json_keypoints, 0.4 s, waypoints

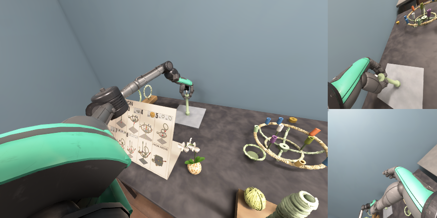R 470 -223 535, 12 99 4, 99 -12 -5, 96, tips 15 -12 123, 21 106 124, 4 106 125, -13 107 122, -28 104 102. L 631 470 153, -1 0 -100, -89 45 1, 7, tips 17 -35 123, 23 -55 124, 5 -59 124, -10 -41 58, -21 -40 53. Base. Head 48 28. Camera 151 68 522, 48 66 -57, 73 -67 -15
{"right": {"points": [455.9, -342.0, 530.4, 412.9, -216.1, 538.2, 527.9, -229.9, 532.4], "thumb": [15.0, -12.0, 123.1], "index": [21.1, 105.6, 124.2], "middle": [4.0, 106.3, 125.3], "ring": [-12.5, 106.7, 121.6], "little": [-28.1, 104.4, 102.2]}, "left": {"points": [632.2, 469.5, 273.3, 619.1, 476.0, 153.4, 643.1, 463.7, 153.1], "thumb": [17.5, -35.0, 123.3], "index": [23.5, -55.0, 124.4], "middle": [5.4, -58.8, 124.3], "ring": [-9.5, -40.5, 57.9], "little": [-21.0, -39.5, 52.6]}, "base": [0.0, 0.0, 0.000], "head": [0.843, 0.481]}

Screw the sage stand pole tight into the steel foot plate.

{"right": {"points": [456.5, -341.7, 530.1, 413.5, -215.8, 537.9, 528.5, -229.6, 532.0]}, "left": {"points": [631.7, 470.1, 273.8, 623.9, 476.4, 153.8, 639.0, 463.3, 153.8], "thumb": [14.4, -49.8, 118.4], "index": [22.1, -49.2, 122.0], "middle": [5.3, -50.9, 121.2], "ring": [-10.3, -42.3, 55.9], "little": [-21.1, -40.5, 51.7]}, "base": [0.1, 0.0, 0.000], "head": [0.842, 0.480]}
